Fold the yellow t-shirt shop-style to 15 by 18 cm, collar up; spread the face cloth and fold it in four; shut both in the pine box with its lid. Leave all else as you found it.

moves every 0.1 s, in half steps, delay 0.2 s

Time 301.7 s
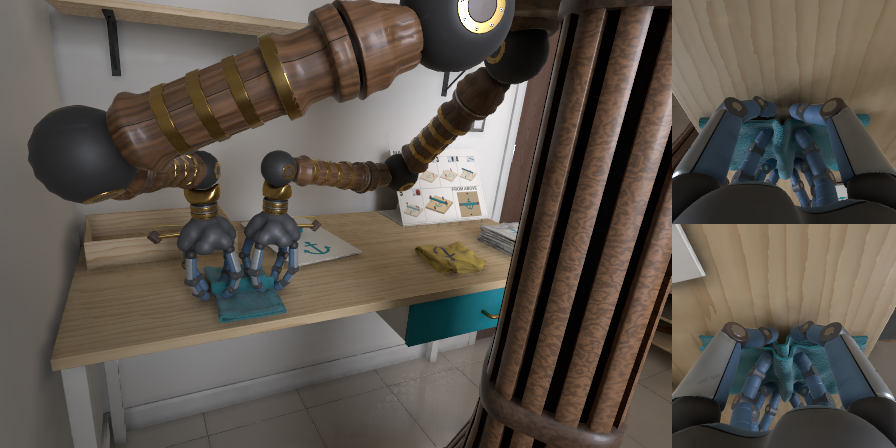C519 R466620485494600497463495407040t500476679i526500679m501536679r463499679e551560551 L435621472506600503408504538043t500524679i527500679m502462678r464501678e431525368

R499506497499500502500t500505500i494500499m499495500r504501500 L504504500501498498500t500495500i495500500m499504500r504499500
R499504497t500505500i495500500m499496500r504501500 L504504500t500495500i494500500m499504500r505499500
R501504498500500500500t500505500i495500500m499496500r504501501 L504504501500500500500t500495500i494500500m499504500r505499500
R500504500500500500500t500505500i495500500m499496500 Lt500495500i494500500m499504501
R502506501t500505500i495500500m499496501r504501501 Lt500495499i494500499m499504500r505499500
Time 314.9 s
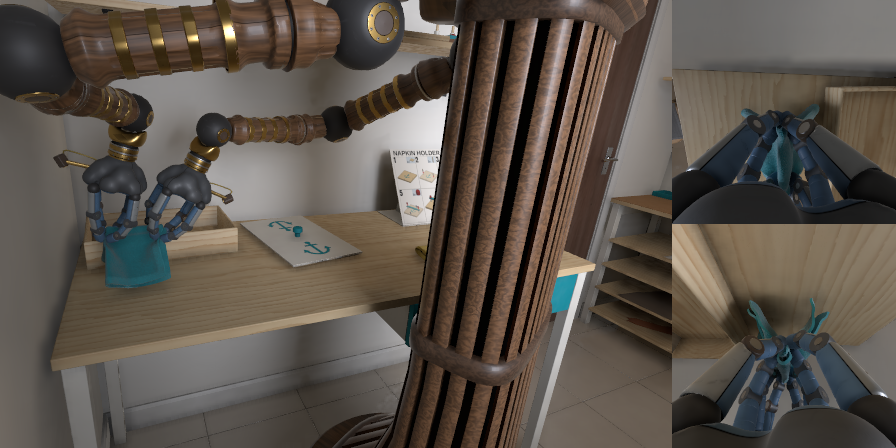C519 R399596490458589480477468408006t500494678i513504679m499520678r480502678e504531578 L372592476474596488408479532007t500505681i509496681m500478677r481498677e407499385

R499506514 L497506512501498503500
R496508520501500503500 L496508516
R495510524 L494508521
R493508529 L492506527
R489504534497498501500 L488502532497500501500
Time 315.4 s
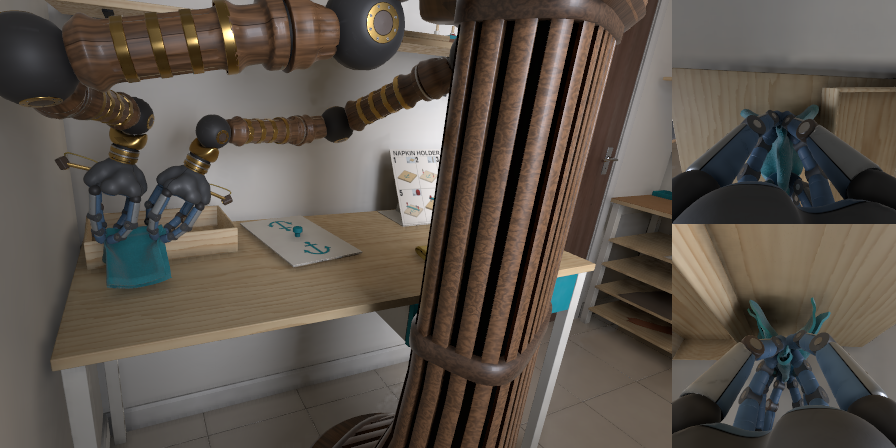C519 R398597493457588481477469408006t500494678i513504679m499520678r480502678e504532578 L371594479473596488407478531007t500505681i509496681m500478677r481498677e407501387

R487498538 L484498535
R487498540498500499500e502490511 L485496537498500499500
R487496540496500499500 L486496535496500499500e487496551
R487496538 L484494535e488496553
R487494540496498500500 L485492537497498501500e490498552
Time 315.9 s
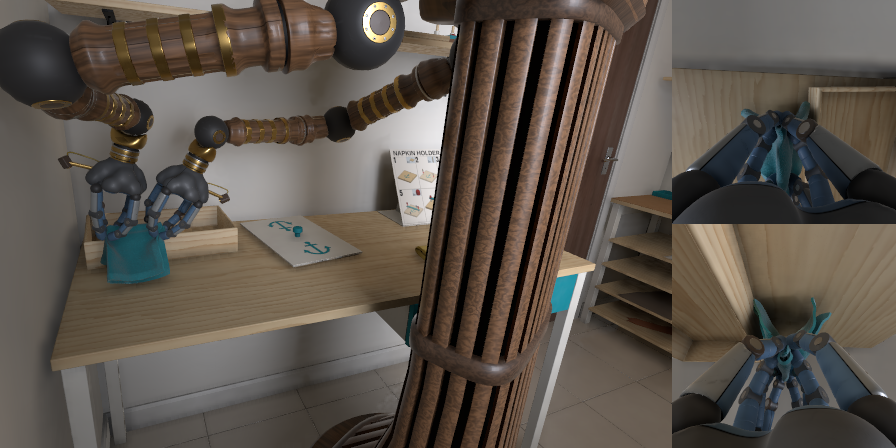C519 R394598502458588479477468408006t500494678i513504679m499520678r480502678e506531581 L367595488474596487407479531007t500505681i509496681m500478677r481498677e404502397

R487492538 L485490537496498500500
R487490540496498499500 L486488535496500499500
R487490540 L484488535498500499500
R487492540498500499500 L484492535497500501500
R485496537497500501500 L485496537497500501500
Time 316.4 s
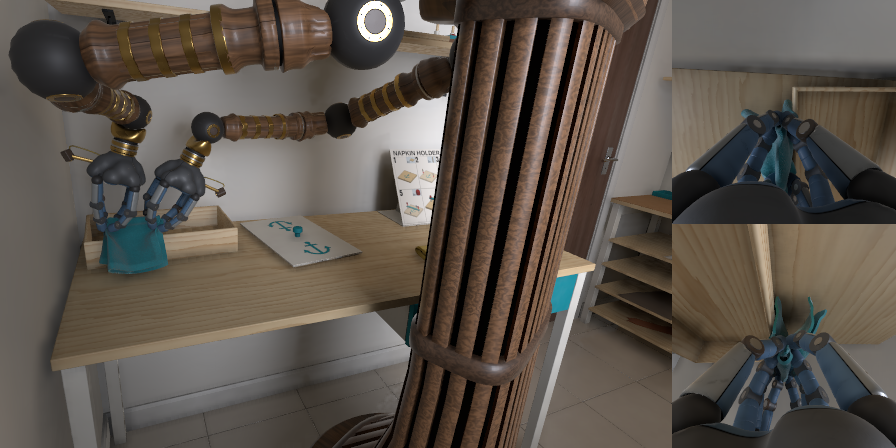C519 R389597512459588476478465409006t500494678i513504679m499520678r480502678e507529584 L362594498476595483407482531007t500505681i509496681m500478677r481498677e401500410

R485500539497500501500 L484500537498500499500
R486504542498500499500 L484502537498500499500
R487504538498498499500 L484504535
R486506535 L485504533499500502500
R488510532 L486508529497500501500
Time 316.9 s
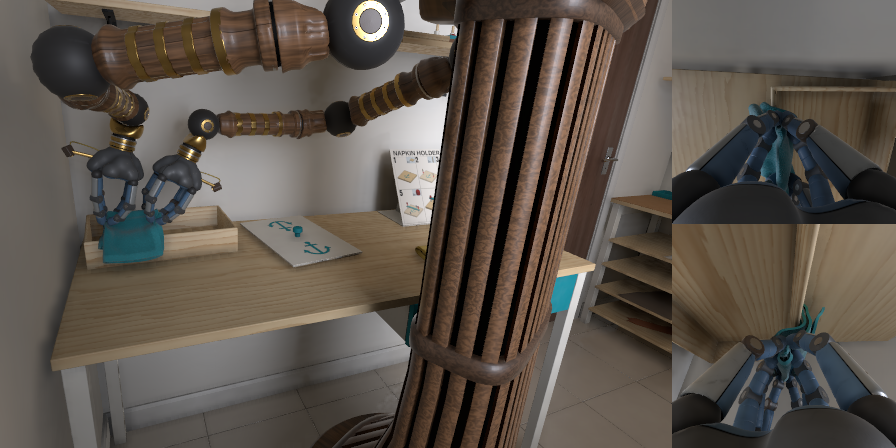C519 R384596522460588474478463410006t500494678i513504678m499520678r480502678e507528585 L357594508477595481406484531007t500505681i509496681m500478677r481498677e400501423

R491516529498500499500e494500493 L490514526
R495520524e494502493 L494518521e505510541
R496518520e497506490 L493520517499500502500
R499516514499500502500e497508490 L495516513
R499514513 L499514508
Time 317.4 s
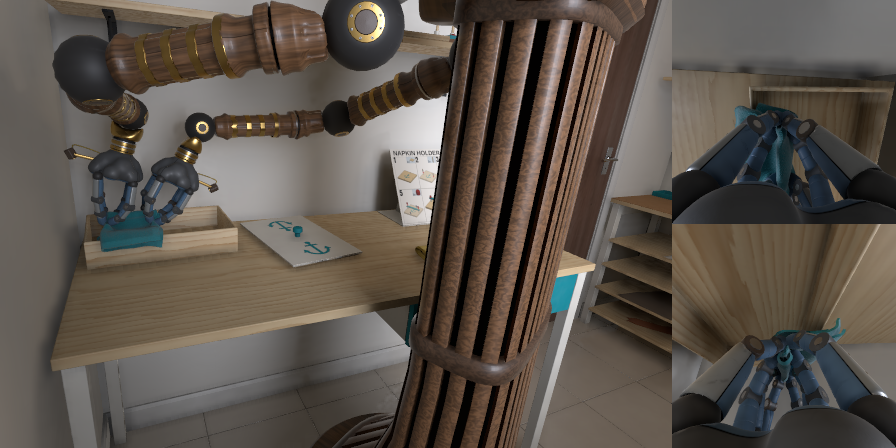C519 R380600530461588472478462410006t500494679i513504678m499520678r480502678e506528584 L353598515477595479406485531007t500505681i509496681m500478677r481498677e401503434

R503510510 L500508504500500500500
R503506503 L501504503
R503502503500500500500
R506500502
hold
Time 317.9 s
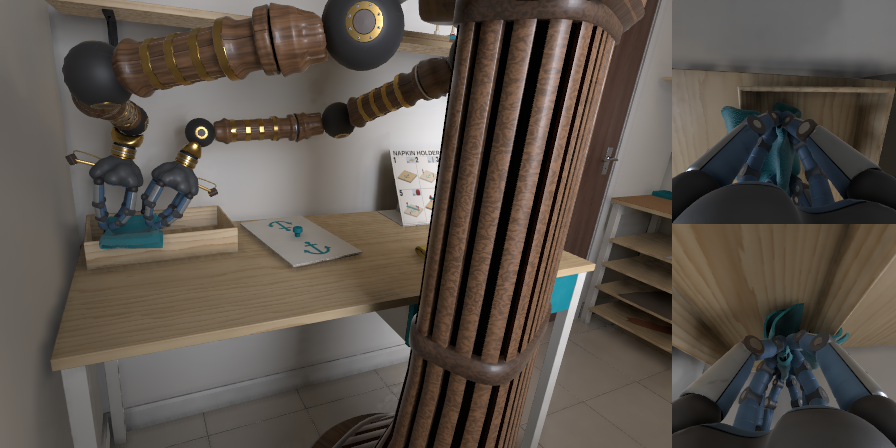C519 R378603532461588472478461410006t500494679i513504678m499520678r480502678e506529583 L352601518478595479406485532007t500505681i509496681m500478677r481498677e401505437

hold
R504498501
L500498500
R503500503 L499500502
R502502505498500499500 L501502503
R502506507 L500506506497500501500
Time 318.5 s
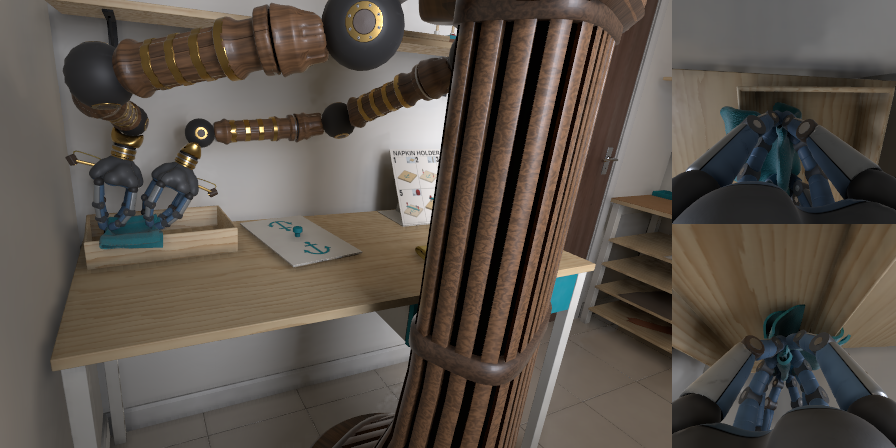C519 R378604532461588472478462410006t500494679i513504678m499520678r480502678e506529583 L352602518478595479406485532007t500505681i509496681m500478677r481498677e401505438

R502510511497500501500 L496512509496500500500
R500514515496498500500 L497514514496500499500
R500516517496498499500 L497514514
R499514514496500499500 L495516513497498501500
R499514513 L496516511496498500500
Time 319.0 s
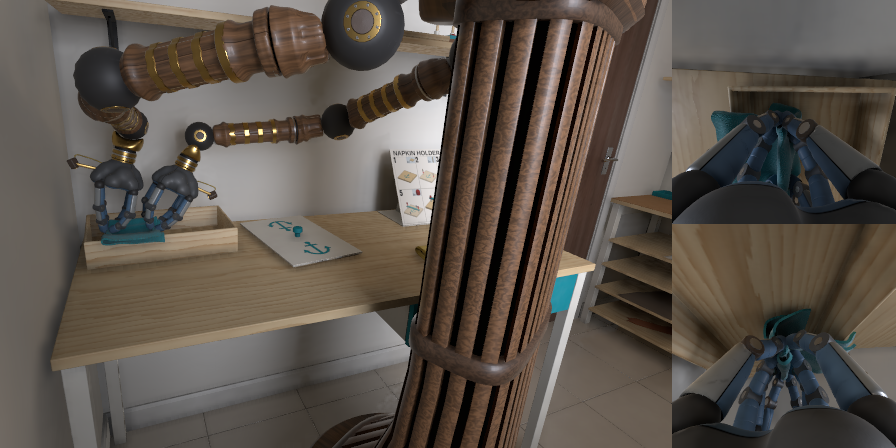C519 R377607535462587469478459411006t500494679i513504678m499520678r480502678e505530581 L350605521479595477406487532007t500505681i509496681m500478677r481498677e403506443

R500514515496500499500 L497516514496500499500
R500514517496498499500 L497514514496500499500
R499512514496498499500 L497514512496500500500
R501512513 L496512509
R503508510497500501500 L499508508498500499500
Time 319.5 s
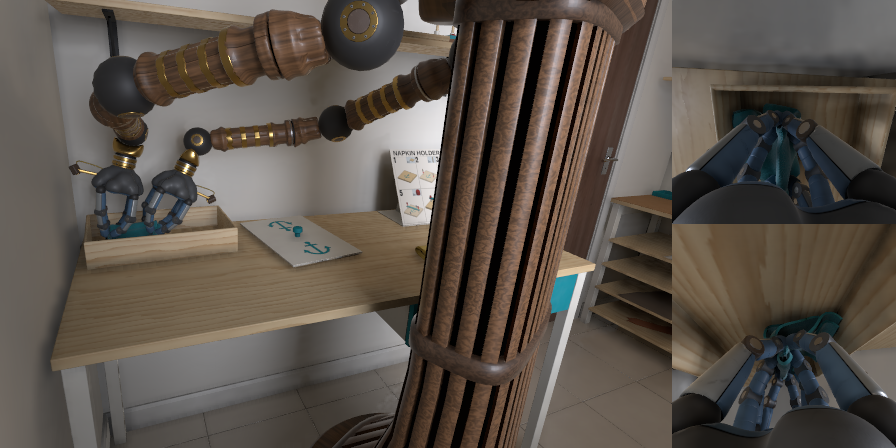C519 R376611539464587466478457412006t500494679i513504678m499520678r480502677e504531578 L349610524480594473406489531007t500505681i509496681m500478677r481498677e405509452

R502504507 L500504504
hold
L501498498499500502500
hold
hold
